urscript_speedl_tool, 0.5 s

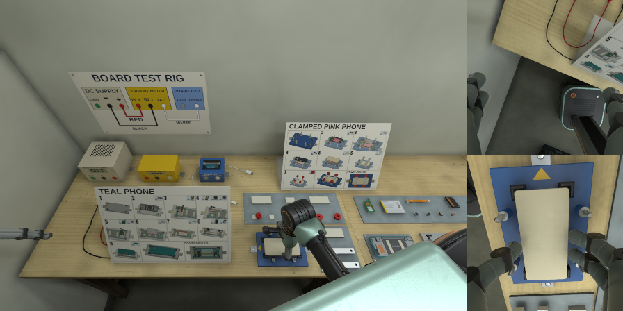R 173 783 266, 0 100 0, 0 0 100, 51, tips 0 -35 145, 12 34 146, -12 34 146. L -524 524 172, -6 98 16, 94 0 34, 126, tips 0 75 145, 12 -74 147, -12 -74 147. Base. Head -20 49. Camera 833, 0 76 65, 100 0 0

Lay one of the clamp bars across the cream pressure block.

speedl(in_tool([-0.138, -0.007, -0.064, 0.00, 0.00, 0.00]), a=5) # right
rq_move(193) # right
set_thumb([0.000, 0.008, 0.000]) # right
set_index([0.000, -0.003, 0.002]) # right
set_middle([0.000, -0.007, 0.000]) # right
speedl(in_tool([0.000, 0.000, 0.000, 0.00, 0.00, 0.00]), a=5) # left
rq_move(0) # left
set_thumb([0.000, 0.000, 0.000]) # left
set_index([0.000, 0.000, 0.000]) # left
set_middle([0.000, 0.000, 0.000]) # left
set_base([0.000, 0.000, 0.000])
set_head([0.00, 0.00])
